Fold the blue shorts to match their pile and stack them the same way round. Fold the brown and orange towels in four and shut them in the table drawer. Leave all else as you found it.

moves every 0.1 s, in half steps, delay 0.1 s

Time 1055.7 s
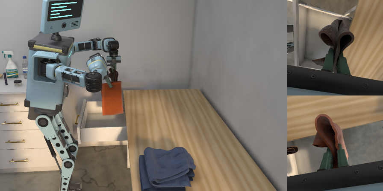C523 R447677712542591504510500401012e431640634 L445676793500600500599500510010e402635855

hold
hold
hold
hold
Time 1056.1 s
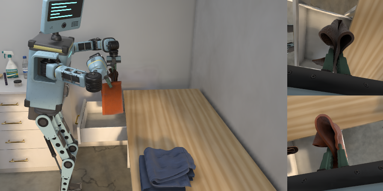C523 R447677712542591504510500401012e431640634 L445676793500600500599500511010e402635855

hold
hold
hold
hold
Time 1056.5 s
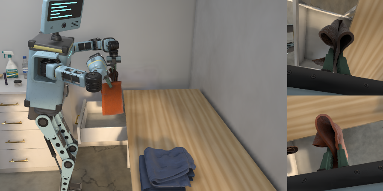C523 R447677712542591504510500401012e431640634 L445676793500600500599500511010e402635855

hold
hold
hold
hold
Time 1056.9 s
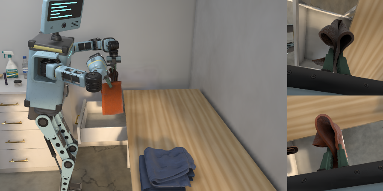C523 R447677712542591504510500401012e431640634 L445676793500600500599500511010e402635855

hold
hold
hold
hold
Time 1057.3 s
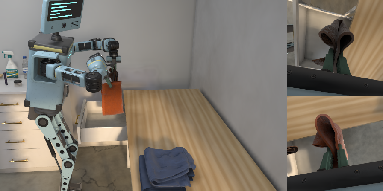C523 R447677712542591504510500401012e431640634 L445676793500600500599500510010e402635855

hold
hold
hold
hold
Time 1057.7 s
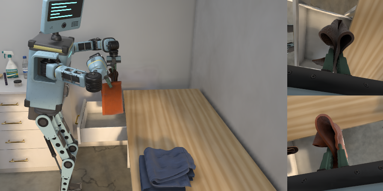C523 R447677712542591504510500401012e431640634 L445676793500600500599500510010e402635855

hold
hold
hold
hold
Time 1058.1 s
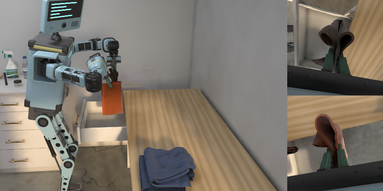C523 R447677712542591504510500401012e431640634 L445676793500600500599500510010e402635855

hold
R492522501
R484544501
R479552503502500498500
R481552503
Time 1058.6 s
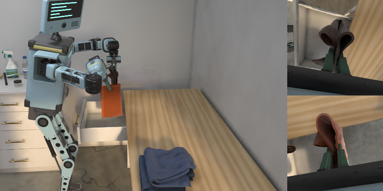C523 R444684712542590504510500401012e431645634 L445677793500600500599500511010e402635855

R488558500500500500500
R496564499
R500568498
R500568498e489530494
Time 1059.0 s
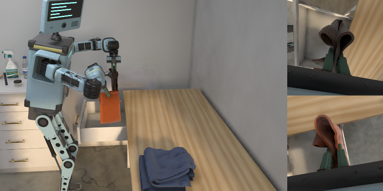C523 R443698712542591504510500401012e429653634 L445676793500600500599500510010e402635855

R500568498e488526496
R500566500
R498566500
R498568500
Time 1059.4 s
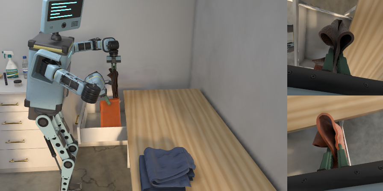C523 R443713712542591504510500401012e426660633 L445676793500600500599500511010e402635855

R500568498
R500564500
R498546512498500500500e499520518
R498526524496500499500e511512532
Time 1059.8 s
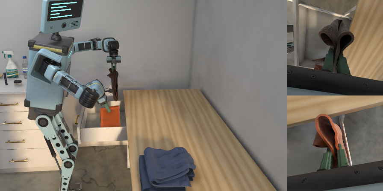C523 R442726713542591504510500401012e424666635 L445676793500600500599500510010e402635855

R497516530496500499500
R495518530496500499500
R498518528496500499500
R498518528496500499500
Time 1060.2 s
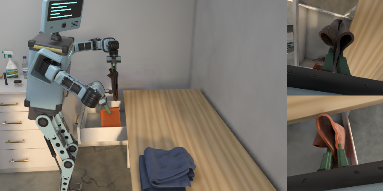C523 R442730719543590501510496401012e426669643 L445677793500600500599500511010e402635855

R495524532494500499500
R496532536492500499500
R496534538492500499500
R496534538492500499500e504516555
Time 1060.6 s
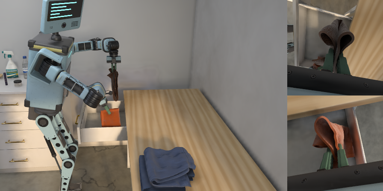C523 R441736727543590496510491401012e426674653 L445677793500600500599500511010e402635855

R496534538492500499500
R496536538492498499500
R496536536492498499500
R496534536492500499500
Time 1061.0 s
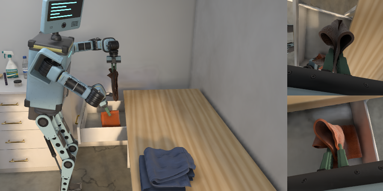C523 R440744735544589491510485402012e426678665 L445677793500600500599500511010e402635855

R497534532492500499500
R497532530492500499500
R498530528492500499500
R498530528492500499500e490510549
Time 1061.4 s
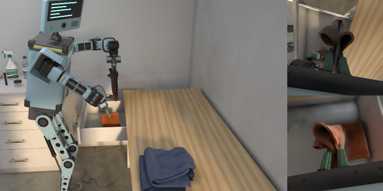C523 R440751742544589486510480403012e423682675 L445676793500600500599500511010e402635855

R496532526492500499500e488508549
R496532526492500499500
R498530526492500499500 L500500500
R498532526490500498500
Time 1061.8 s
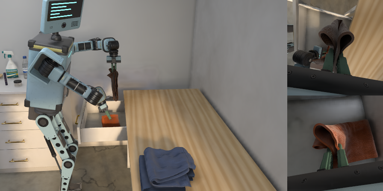C523 R439759747545587481509474404012e420684685 L445677793500600500599500511010e402635855

R498532528490500498500
R498530528492500499500
R496530528492500501500
R496530526492498501500
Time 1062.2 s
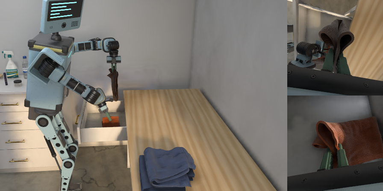C523 R438766754545585474509467406012e414687697 L445677793500600500599500511010e402635855

R498518516
hold
hold
hold
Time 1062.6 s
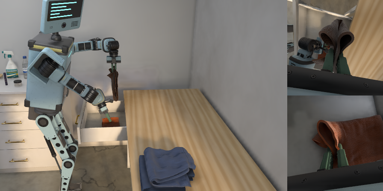C523 R438768755545585474510466406012e411687700 L445677793500600500599500510010e402635855

hold
hold
hold
hold
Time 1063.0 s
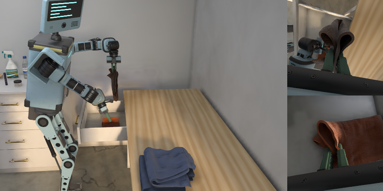C523 R438768755545585474510466406012e411687700 L445677793500600500599500510010e402635855

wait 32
R499502504502500500513
R499504508506500501525
R500504510508500499500
R500502512510500500516
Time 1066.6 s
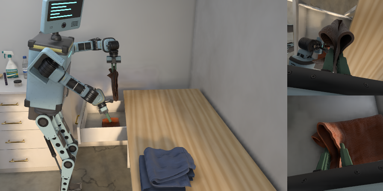C523 R438768757545586477510469405036e411688700 L445677793500600500599500511010e402635855

R498500514510500502500
R498498512508500501500
hold
hold
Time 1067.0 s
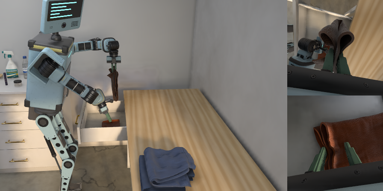C523 R438768759545588482510475404046e412688699 L445677793500600500599500511010e402635855

hold
R499496508504500501500
R498494516508500501500
R499494520510500502500
R499494520508500501500e506494503
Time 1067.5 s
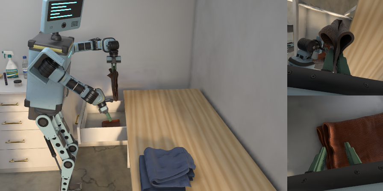C523 R438767761544588485510479403046e412688699 L445677793500600500599500511010e402635855

R497494518508500501500e506494503
R497490518510500500500
R498478514510500500500
R496466510508500501500
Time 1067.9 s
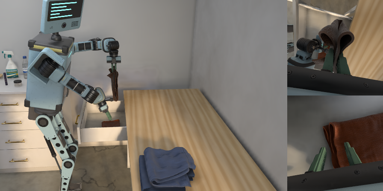C523 R437765765544589491510486402046e413687698 L445677793500600500599500510010e402635855

R499458508508500501500
R497456506510500502500
R497452491508500501500
R497444477506500501497e531482460
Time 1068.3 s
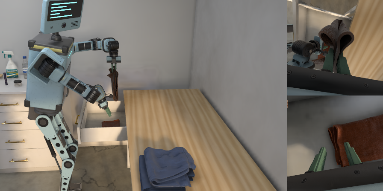C523 R436756766543590497510492401046e418685693 L445677793500600500599500511010e402635855

R497442469504500501500e531478456
R497442469504500501500e527480456
R497440469506500501500e523482457
R497442469506502501497e521482459
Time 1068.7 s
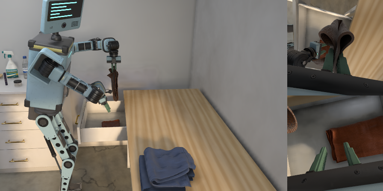C523 R436743760543590501511496401043e424680683 L445677793500600500599500510010e402635855

R497440469504502501500e518480460
R497444467504500501500e516480460
R498452449e515482446
R497464429500500502497e511484429
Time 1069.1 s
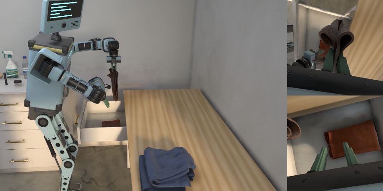C523 R435730753542590505510500401040e427676673 L445677793500600500599500510010e402635855

R497468418e508482422
R497468418500500502500e504480422
R496470420e500478421
R496468420500502502497
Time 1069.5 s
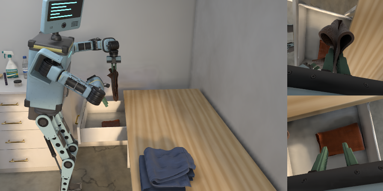C523 R434723735541591505511500401037e428672655 L445677793500600500599500510010e402636855

R497468418499502504500
R497470418
R497468418
R497468418498500502496e476460417
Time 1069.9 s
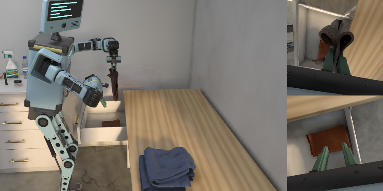C523 R434716718540592505510501401034e425666637 L445677793500600500599500510010e402635855

R497468418e471456416
R498470425500500502500e466460422
R497482453
hold
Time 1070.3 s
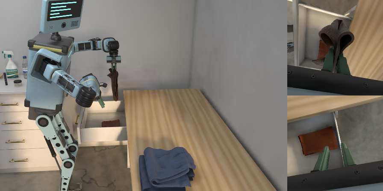C523 R433709701539592504510500401030e419658621 L445677793500600500599500511010e402636855

hold
hold
hold
hold
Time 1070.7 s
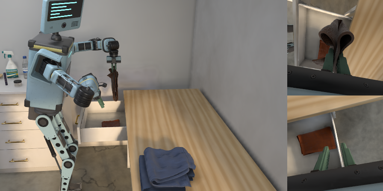C523 R433709701539592504510500401030e419658621 L445677793500600500599500510010e402635855

R500502498
hold
hold
hold
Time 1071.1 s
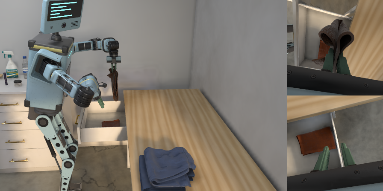C523 R433709700539592504510500401030e419658621 L445677793500600500599500511010e402635855

hold
hold
hold
hold
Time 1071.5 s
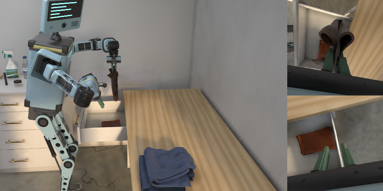C523 R433709700539592504510500401030e419658621 L445677793500600500599500510010e402635855

hold
hold
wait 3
L508520501
L516542500
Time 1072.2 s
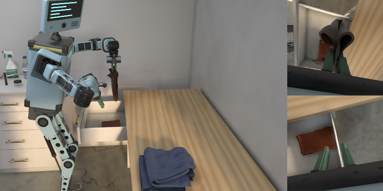C523 R433709700539592504510500401030e419658621 L446678793500600500599500511010e402636855

L520552501
L522550501
L522550501
L520550501
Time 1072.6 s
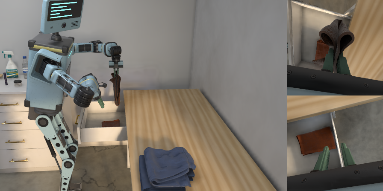C523 R433709700539592504510500401030e419658621 L450689793500600500599500510010e403641854

L512556500
L506562501
L502564500
L502564500
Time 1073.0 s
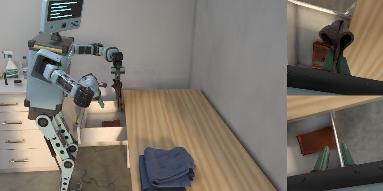C523 R433709700539592504510500401030e419658621 L452702793500600500599500511010e403647852

L502566500
L502566500
L502564498
L500562500
